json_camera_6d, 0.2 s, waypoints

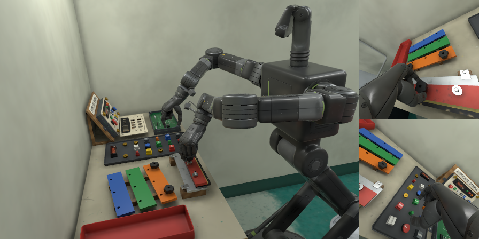R -37 21 1282, 7 92 38, -98 14 -17, 34, tips 15 13 124, 15 80 126, 6 43 74, -10 40 66, -22 39 59. L 38 147 1063, 7 92 39, 73 -31 60, 16, tips 15 -25 124, 15 -68 125, 7 -44 69, -10 -40 61, -21 -40 55. Base. Camera 637, -7 -92 -38
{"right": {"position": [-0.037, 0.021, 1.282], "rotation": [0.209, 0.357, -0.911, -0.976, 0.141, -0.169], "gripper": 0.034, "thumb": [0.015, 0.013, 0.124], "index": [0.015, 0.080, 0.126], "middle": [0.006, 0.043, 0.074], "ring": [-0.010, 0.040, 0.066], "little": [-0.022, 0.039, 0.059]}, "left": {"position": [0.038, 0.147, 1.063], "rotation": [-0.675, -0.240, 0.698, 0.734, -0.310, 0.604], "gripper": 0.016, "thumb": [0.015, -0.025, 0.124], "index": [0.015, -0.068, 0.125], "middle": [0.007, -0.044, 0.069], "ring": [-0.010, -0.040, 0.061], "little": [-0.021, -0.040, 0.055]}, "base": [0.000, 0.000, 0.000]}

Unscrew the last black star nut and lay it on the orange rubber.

{"right": {"position": [-0.037, 0.021, 1.281], "rotation": [0.209, 0.356, -0.911, -0.976, 0.140, -0.169], "gripper": 0.034, "thumb": [0.015, 0.013, 0.124], "index": [0.015, 0.080, 0.126], "middle": [0.007, 0.044, 0.074], "ring": [-0.010, 0.040, 0.066], "little": [-0.021, 0.040, 0.060]}, "left": {"position": [0.038, 0.146, 1.062], "rotation": [-0.795, -0.180, 0.579, 0.602, -0.347, 0.719], "gripper": 0.001, "thumb": [0.016, -0.041, 0.120], "index": [0.017, -0.052, 0.120], "middle": [0.007, -0.044, 0.067], "ring": [-0.010, -0.040, 0.059], "little": [-0.021, -0.040, 0.054]}, "base": [0.000, 0.000, 0.000]}
